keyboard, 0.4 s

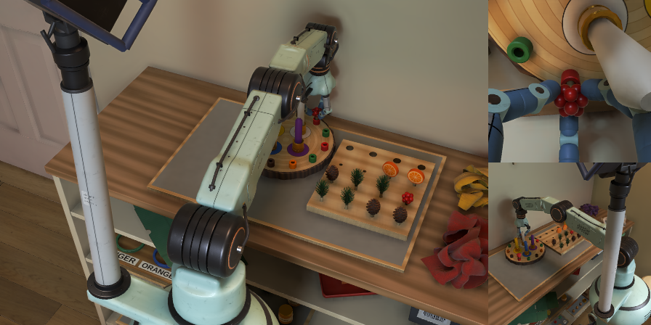R 161 1175 1478, 2 100 6, -48 -4 88, 22, tips 0 -18 146, 17 10 146, -17 9 146. Base. Camera 1258, -3 68 73, 100 4 0

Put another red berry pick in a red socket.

> r5 z5 thumb 0 -13 4 index 16 8 6 middle -16 8 6
